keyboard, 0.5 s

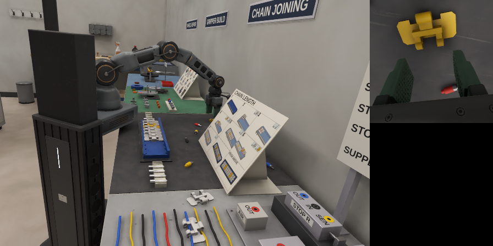R 197 394 1342, 0 100 0, 53 0 -85, 56. Base. Camera 456, 3 33 94, 100 -8 0

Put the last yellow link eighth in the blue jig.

> d22 f32 w15
